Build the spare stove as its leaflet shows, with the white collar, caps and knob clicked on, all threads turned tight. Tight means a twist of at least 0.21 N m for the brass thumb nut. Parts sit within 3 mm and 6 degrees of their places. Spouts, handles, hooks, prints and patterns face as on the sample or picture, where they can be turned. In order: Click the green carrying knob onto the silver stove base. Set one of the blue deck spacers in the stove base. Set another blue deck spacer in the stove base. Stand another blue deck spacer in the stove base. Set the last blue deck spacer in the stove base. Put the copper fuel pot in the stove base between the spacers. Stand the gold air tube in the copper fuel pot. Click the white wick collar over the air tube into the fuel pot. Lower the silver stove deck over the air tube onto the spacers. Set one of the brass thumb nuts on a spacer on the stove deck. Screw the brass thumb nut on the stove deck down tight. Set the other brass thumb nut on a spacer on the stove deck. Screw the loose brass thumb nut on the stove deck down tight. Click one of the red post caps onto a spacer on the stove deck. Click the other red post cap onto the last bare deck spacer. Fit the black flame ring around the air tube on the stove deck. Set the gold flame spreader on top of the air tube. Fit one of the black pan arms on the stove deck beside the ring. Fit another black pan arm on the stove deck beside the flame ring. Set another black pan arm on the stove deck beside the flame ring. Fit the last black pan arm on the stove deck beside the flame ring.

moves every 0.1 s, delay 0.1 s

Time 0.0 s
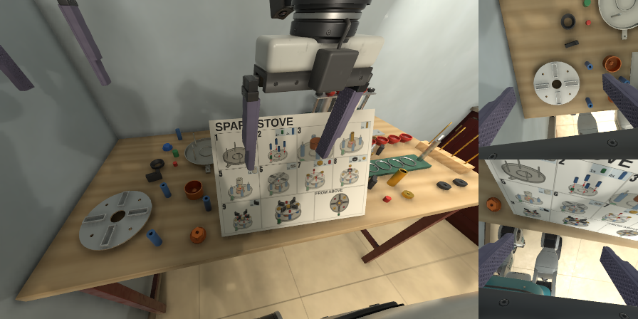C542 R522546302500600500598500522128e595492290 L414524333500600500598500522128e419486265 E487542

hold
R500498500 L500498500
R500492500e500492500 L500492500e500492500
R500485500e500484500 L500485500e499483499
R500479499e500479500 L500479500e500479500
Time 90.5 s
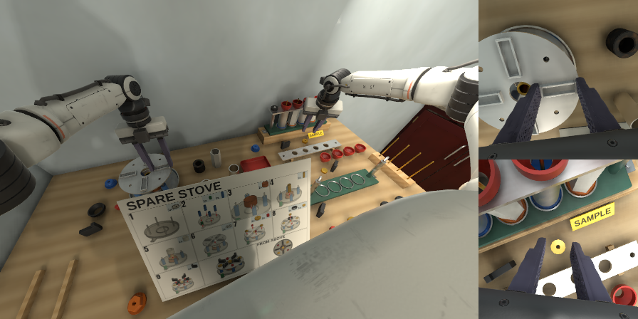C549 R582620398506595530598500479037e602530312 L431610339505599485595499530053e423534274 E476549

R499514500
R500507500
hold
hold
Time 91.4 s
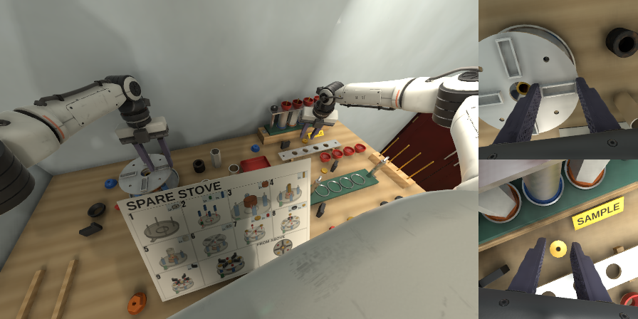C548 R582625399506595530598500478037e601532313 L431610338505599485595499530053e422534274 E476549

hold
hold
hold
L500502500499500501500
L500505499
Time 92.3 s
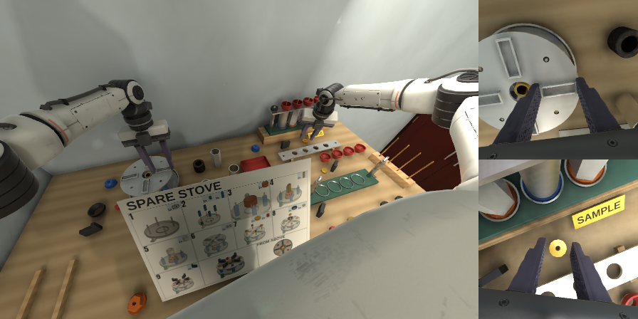C548 R582628398507595530598500478037e601533314 L431614338504599485595500530053e424536274 E476549

R500512499 L500508500
R500508499 L500507500
L500503500
hold
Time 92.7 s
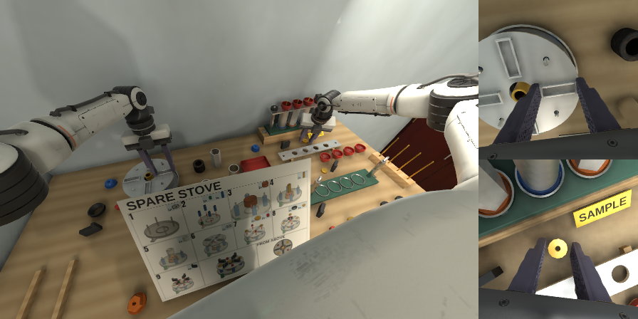C548 R582633398507595531598500478037e600535314 L431617338504599485596500530053e425538274 E476549

hold
R500500500500500500463 L500501500500500500510
L500501500500500500509
hold
hold
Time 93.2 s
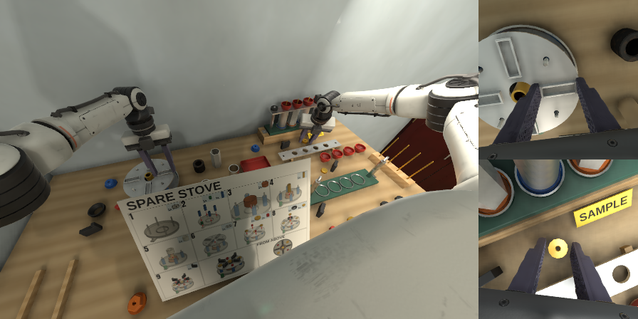C548 R582632398506595531598500478028e600535314 L431617338505599485595500530057e424538274 E476549

hold
hold
R500496500 L500496500
R500490500 L500490500
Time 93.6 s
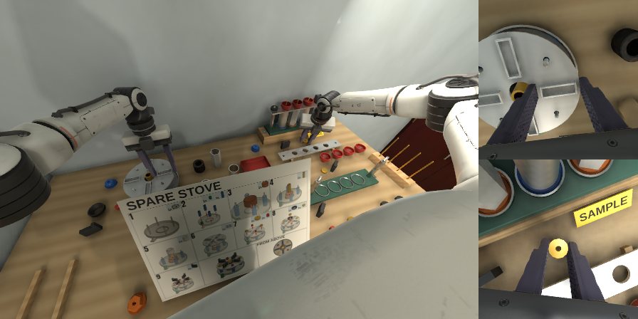C548 R582632398507595531598500478027e600534314 L431617338504599485596500530062e424538274 E476549

R500478500 L496480498501499500500
R500465500 L491469494501497501500e478475492
R498454499 L482466487501492501500
R494449498 L472472480501487500500
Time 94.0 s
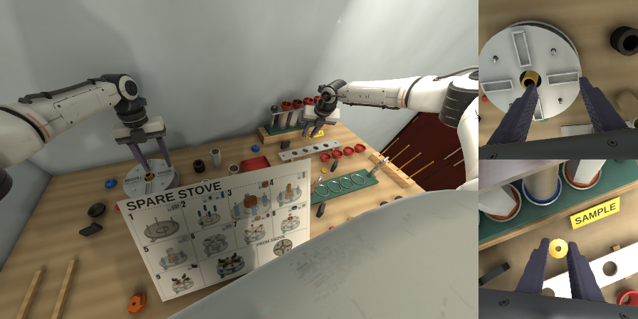C548 R582618398506595531598501478027e604529311 L427605335504599487594501535062e414529270 E476549

R484452495499498500500 L463482475502484500474
R469461491499495500500 L459491472502483500500
R457474487500494499500 L459497472502482501500e460489465
R451488485500493499500 L459499472501482501500e467490466
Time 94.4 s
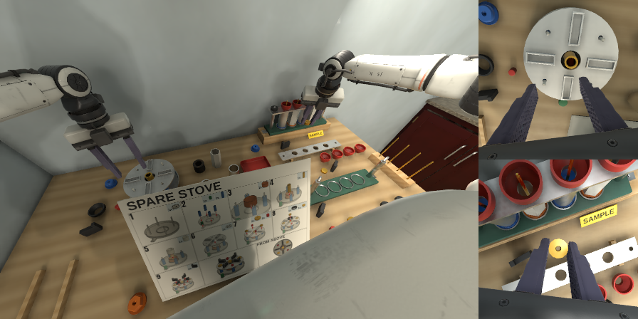C548 R570601394505595531599500484027e605524310 L410600324506599492581500558062e394523256 E476549

R448496484500492500500 L459499472501482501500
R447500484500492501500 L458499472501482501500
R446500483500493501500 L458499471501483502500
R446500483500493500500 L458499472501483502500
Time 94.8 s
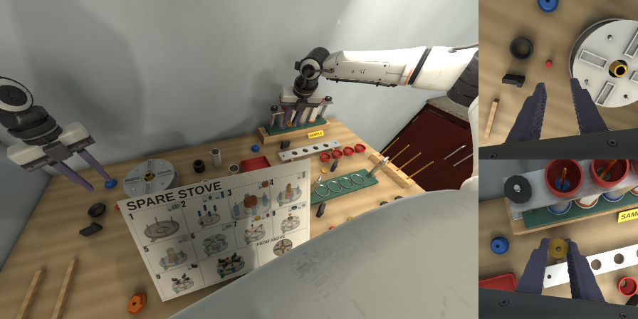C548 R546599387501595532600500496027e598522314 L391600311506600495562500578036e382521240 E476549

R447500483499492500500 L458498472501482502500e483497467
R447500483499492501500 L458499472501482502500e486496467
R447500483500492501500 L459499472501482503500e488498469
R447500483500492500500 L460499472500483503500e490502471
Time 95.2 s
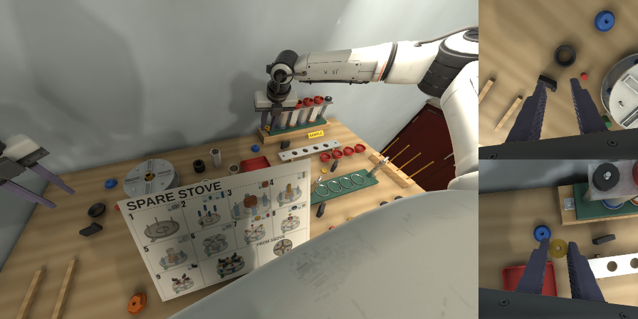C548 R522600379498595531600500508027e587520320 L373599298503600499538500592036e375520225 E476549

R447500483500492500500 L463498475500485502500e493500475
R447500484500493501500 L469499479500487502500
R447500484500493501500e463496508 L477499485500490502500
R447500483500492500500 L485500490500494501500
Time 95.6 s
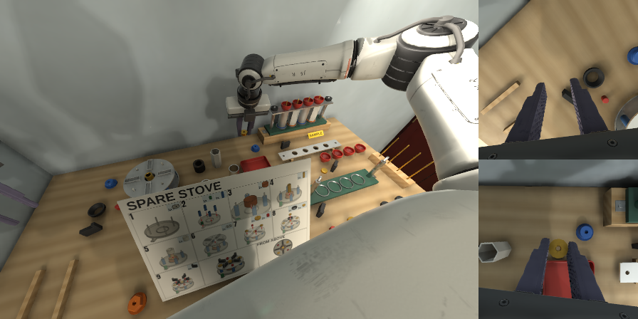C548 R499600372494595530598500519027e571518324 L359598289500600500519500598036e372521216 E476549

R447500483500492500500 L492500495500497500500
R447500483500492501500
R447499484500492501500 L500500500
R447500483500492500500
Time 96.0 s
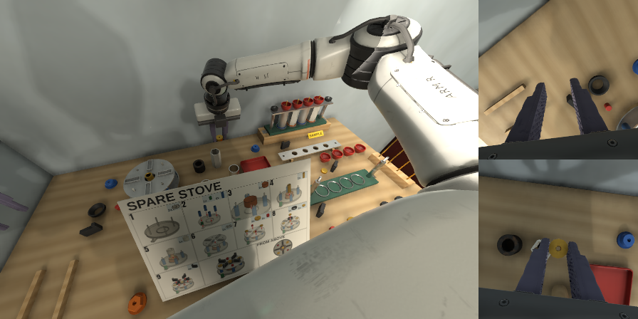C548 R475600364491595529595500531027e552519325 L357599288500600500516500599036e372521215 E476549

R447500483501492500500
R447499483501492501500
R447499483500493501500
R447500484500493501500
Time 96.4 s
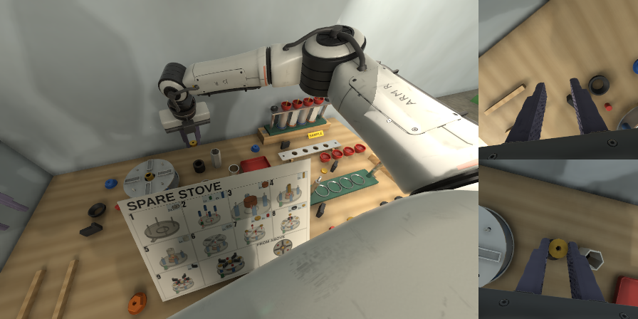C548 R451600357488595528591500541027e532522322 L357599288500600500516500599036e372521215 E476549

R448502484501492501500
R451506484501492501500
R458512487501494501500
R469520491501496500500
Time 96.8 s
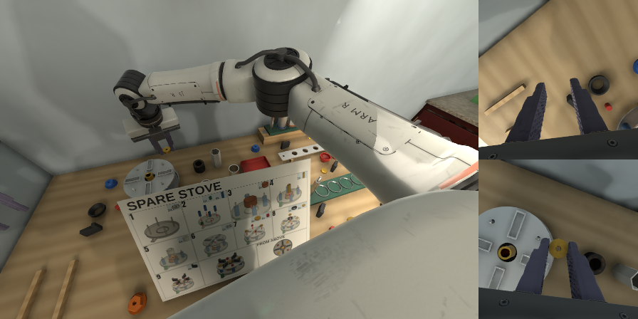C548 R430603350484595527586500551027e513528313 L357599288500600500516500599036e372521215 E476549

R482521495
R492516498500499501500
R499509501500499501500
R501504501
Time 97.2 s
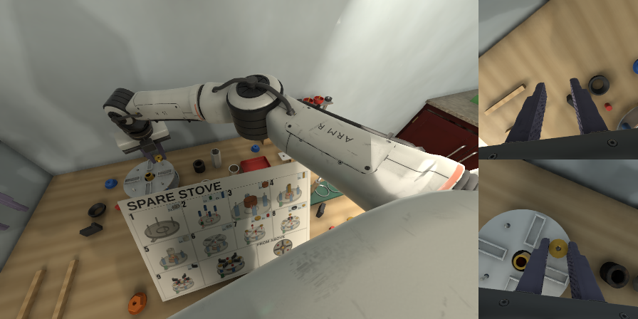C548 R425610348483595526585500553027e507534309 L357599288500600500516500599036e372521215 E476549

R500501500
hold
hold
R500503500
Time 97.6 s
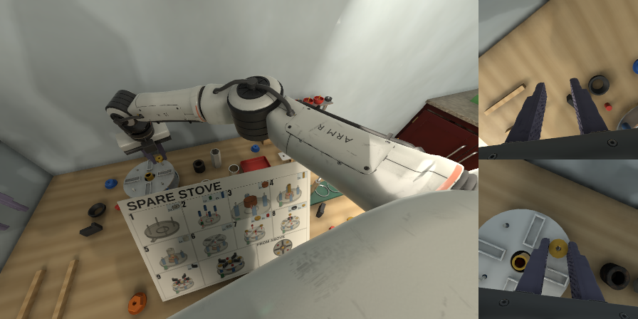C548 R425610348483595527585500553027e507534309 L357599288500600500516500599036e372521215 E476549

R500506500
R500508500
R501509500
R501509500
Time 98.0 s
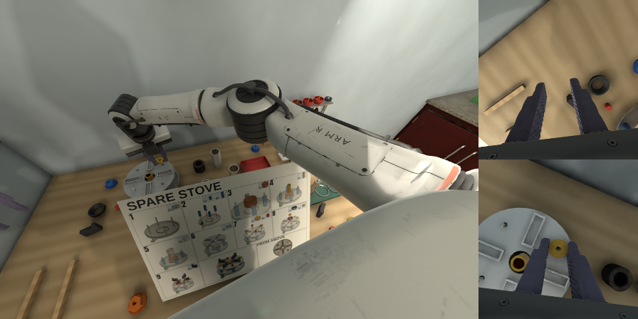C548 R425614348483595526585500553027e507536309 L357599288500600500516500599036e372521215 E476549

R500508500
hold
R500501500
hold
hold
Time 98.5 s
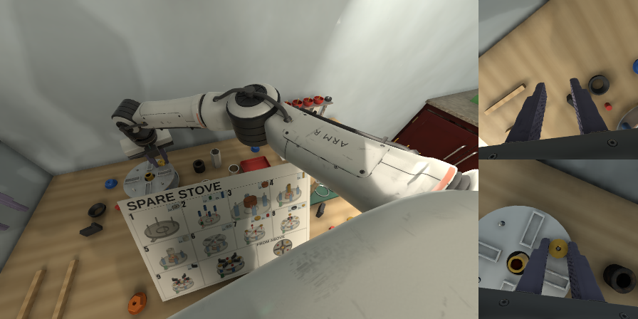C548 R425615348483595527585500553027e507537308 L357599288500600500516500599036e372521215 E476549

R500501500500500500510
hold
hold
hold
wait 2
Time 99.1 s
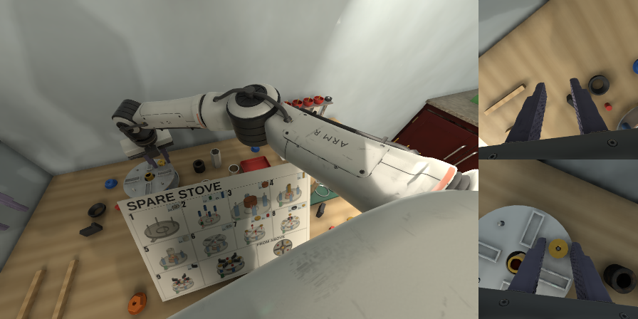C548 R425616348483595526585500553037e507537308 L357599288500600500516500599036e372521215 E476549

R500497500 L503500502500499500500
R500491500 L507500506500497500500
R504480500 L514501512500493500500
R511469498 L522501520500488500500
R524466497499501499500 L530500526500484501500
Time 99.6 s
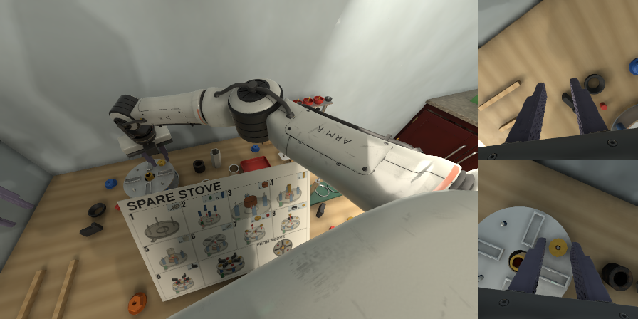C548 R427609348483595527585500553037e511531312 L361599292500600500508500600036e373521220 E476549

R538471497497501498500e537471521 L534500530500482501500
R548478499495502497500e542474520 L536501531500482500500
R552483500494502497500 L536502531500481499500e514496531
R554486500494502496500 L535501531501481500500e516494532
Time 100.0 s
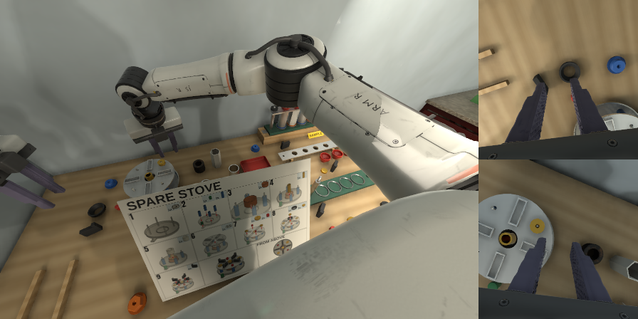C548 R444597347486596523586500551037e529520320 L376599305500600499481501598036e378519233 E476549

R554486500494502496500 L535501532501481500500
R554486499494502496500 L536501532501482500500
R554486500494502496500 L536501531500482500500
R554487500494502497500 L536501531500481500500
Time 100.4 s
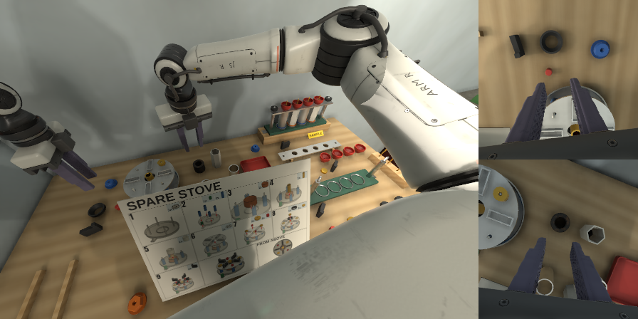C548 R467591347491598516587500549037e549515324 L392600319500600500454500589036e387519247 E476549

R554488498494502497500 L536501531501481500500
R554489496494503496500 L536501531501481500500e530502530
R554491494494503496500 L535501532501481500500e535502531
R555493493494502496500 L535502532501482500500
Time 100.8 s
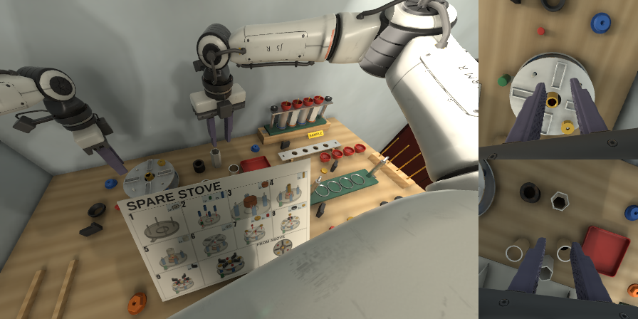C548 R491585346496600508589500546037e570513323 L408600333500600499430500571036e401520261 E476549

R555495491493502496500 L535505530501483500500
R554497488493502496500e540501488 L530510527500484500500
R554499486493503496500e540502485 L523516521500487500500
R553501484493503496500 L515518514501492500500
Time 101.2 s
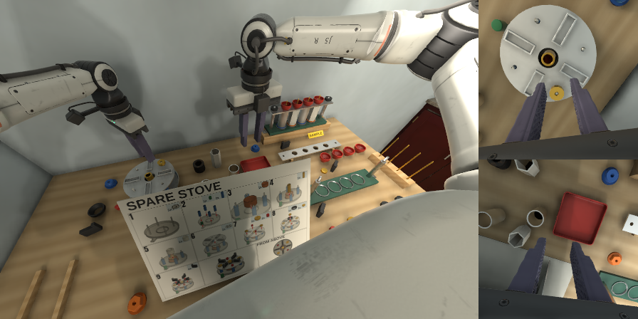C548 R515583341500600499590500543037e588514318 L423604345500600499414501551036e419528272 E476549

R553503482493502496500 L507515507
R552505479493502497500 L501509503501499501500
R551507477493503497500 L500504501
R549509476493503496500
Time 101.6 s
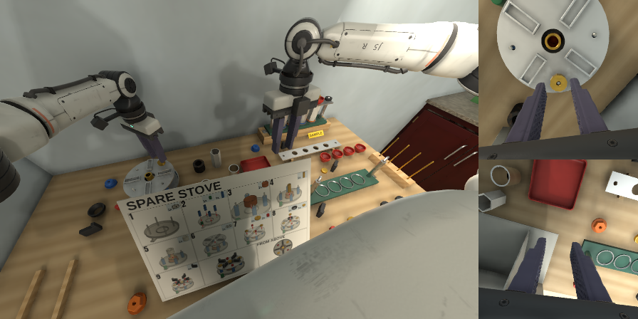C548 R538585332504599489592501539037e606520308 L425609348500600500411500546036e422531274 E476549

R548511475493502496500
R547513474493502496500
R547513472493502497500
R546513472493502497500
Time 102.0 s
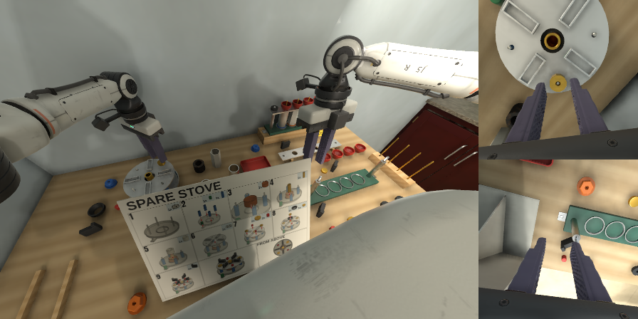C548 R559590321508597479593500536037e620528295 L425609348500600500411500547036e422531274 E476549

R545513472493503497500
R545514473493503497500
R545516473494502497500
R541521475494501497500e513517464
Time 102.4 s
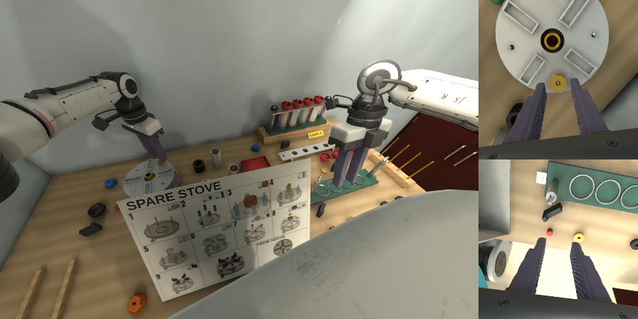C548 R579596309510594469595501532037e630536277 L425609348500600500412500547036e422531274 E476549

R534528478495501498500e509511470
R525534483496501498500
R517539488497501498500
R509540493
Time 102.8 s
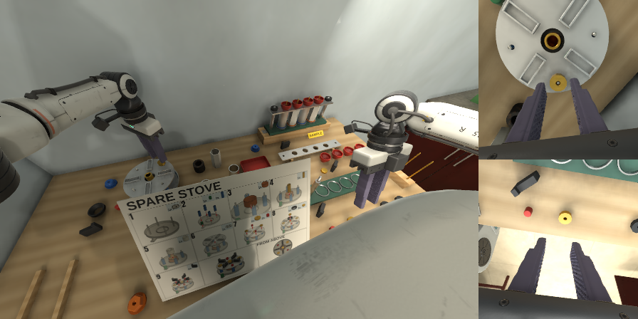C548 R593609300512592462595501530037e632539268 L425609348500600500412500547036e422531274 E476549

R504537496
R501528498
R500518499
R500510500
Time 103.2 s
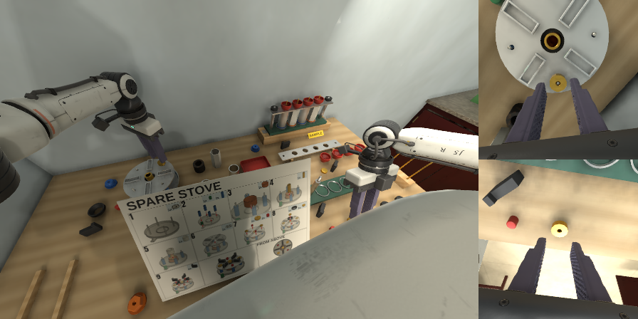C548 R595624298512591461595500530037e632538270 L425609348500600500412500547036e422531274 E476549

hold
hold
hold
L500504500
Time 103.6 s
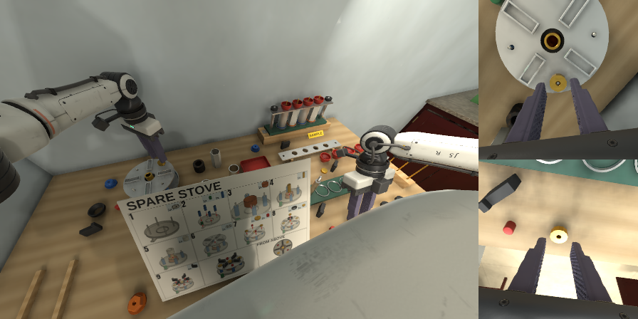C548 R595626298512591461595500530037e632537270 L425609348500600500412500547036e422531274 E476549

L500508500
L500513500500500499500
L500515499
L500513500
